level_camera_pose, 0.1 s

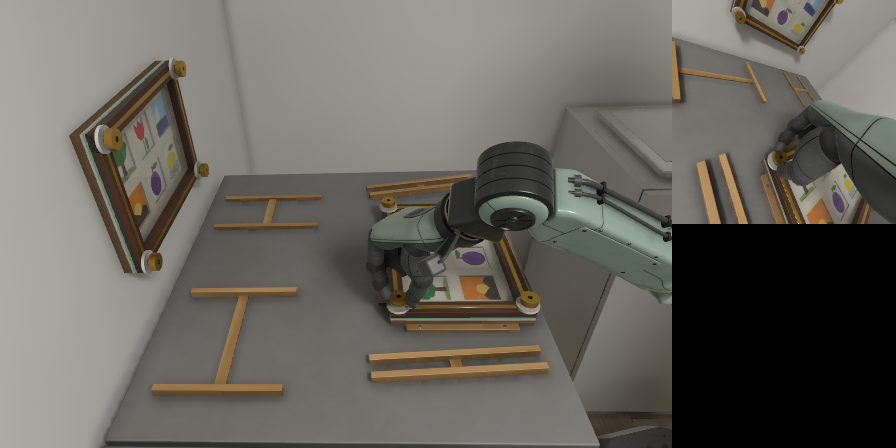R 68 470 487, -1 100 3, -62 -3 79, 4, tips 10 39 148, 29 71 150, 8 54 83, -14 50 74. Base. Camera 1306, -2 58 81, 100 4 0
R517617372499600503438497579004t500500500i500500500m500500500r500500500 B500500500

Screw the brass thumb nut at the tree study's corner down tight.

R517617372499600503438497579000t512509497i495491496m500500499
